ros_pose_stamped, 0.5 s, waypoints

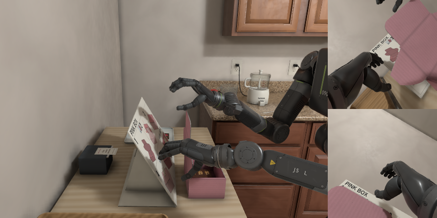R 615 18 328, 91 26 -31, 29 9 95, 54, tips 15 12 124, 21 81 125, 4 81 125, -12 82 122, -28 84 109. L 626 197 169, 61 -21 -76, -66 41 -63, 70, tips 15 -4 124, 21 -89 125, 4 -89 125, -12 -90 122, -28 -91 109. Base. Camera 652 835 540, 1 -96 -29, -100 -1 0
right_pose: {position: {x: 0.6155, y: 0.0176, z: 0.3278}, orientation: {x: 0.484, y: 0.648, z: 0.469, w: 0.355}}
right_gripper: {position: 0.0539}
right_thumb: {thumb_x: 0.0150, thumb_y: 0.0123, thumb_z: 0.1240}
right_index: {index_x: 0.0209, index_y: 0.0811, index_z: 0.1254}
right_middle: {middle_x: 0.0041, middle_y: 0.0812, middle_z: 0.1254}
right_ring: {ring_x: -0.0125, ring_y: 0.0821, ring_z: 0.1219}
right_little: {little_x: -0.0280, little_y: 0.0844, little_z: 0.1093}
left_pose: {position: {x: 0.6259, y: 0.1975, z: 0.1685}, orientation: {x: -0.478, y: 0.809, z: -0.260, w: 0.224}}
left_gripper: {position: 0.0700}
left_thumb: {thumb_x: 0.0150, thumb_y: -0.0042, thumb_z: 0.1243}
left_index: {index_x: 0.0210, index_y: -0.0890, index_z: 0.1253}
left_middle: {middle_x: 0.0041, middle_y: -0.0894, middle_z: 0.1254}
left_ring: {ring_x: -0.0125, ring_y: -0.0902, ring_z: 0.1216}
left_little: {little_x: -0.0279, little_y: -0.0913, little_z: 0.1085}
base: {forward: 0.0000, left: 0.0000, turn_left: 0.000}

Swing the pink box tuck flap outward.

right_pose: {position: {x: 0.6153, y: 0.0177, z: 0.3279}, orientation: {x: 0.484, y: 0.648, z: 0.469, w: 0.355}}
right_gripper: {position: 0.0542}
right_thumb: {thumb_x: 0.0148, thumb_y: 0.0121, thumb_z: 0.1240}
right_index: {index_x: 0.0210, index_y: 0.0809, index_z: 0.1254}
right_middle: {middle_x: 0.0041, middle_y: 0.0817, middle_z: 0.1253}
right_ring: {ring_x: -0.0125, ring_y: 0.0826, ring_z: 0.1219}
right_little: {little_x: -0.0280, little_y: 0.0843, little_z: 0.1094}
left_pose: {position: {x: 0.6242, y: 0.1971, z: 0.1701}, orientation: {x: -0.478, y: 0.808, z: -0.261, w: 0.224}}
left_gripper: {position: 0.0702}
left_thumb: {thumb_x: 0.0152, thumb_y: -0.0040, thumb_z: 0.1243}
left_middle: {middle_x: 0.0040, middle_y: -0.0888, middle_z: 0.1253}
left_ring: {ring_x: -0.0125, ring_y: -0.0900, ring_z: 0.1216}
left_little: {little_x: -0.0275, little_y: -0.0915, little_z: 0.1084}
base: {forward: 0.0001, left: -0.0001, turn_left: 0.000}
